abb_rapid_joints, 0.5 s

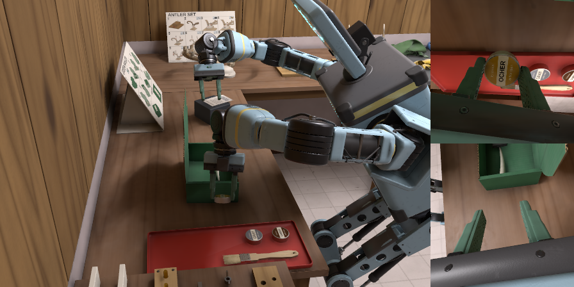R joints 129 46 -83 76 -50 86 -66, 580 -212 199, -11 66 -74, 99 15 -1, 48. L joints 146 33 -116 99 -85 93 -36, 537 245 89, 4 38 -93, -99 13 1, 46. Torso joints 321. Base. Camera 550 1204 791, 1 -87 -49, -100 -1 1
T_ROB_R: MoveAbsJ [129.1,46.3,-82.7,75.8,-49.9,86.1,-65.7], vmax, fine, tool0;
T_ROB_R: g_MoveTo 48.5;
T_ROB_L: MoveAbsJ [145.6,32.9,-116.4,99.4,-85.5,92.5,-36.2], vmax, fine, tool0;
T_ROB_L: g_MoveTo 46.0;
Set_torso [321.3];
Set_base [0.0,0.0,0.0];

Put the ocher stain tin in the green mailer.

T_ROB_R: MoveAbsJ [129.0,46.3,-82.7,75.7,-49.9,86.1,-65.8], vmax, fine, tool0;
T_ROB_L: MoveAbsJ [145.3,31.2,-107.3,99.4,-84.4,87.3,-79.3], vmax, fine, tool0;
T_ROB_L: g_MoveTo 36.5;
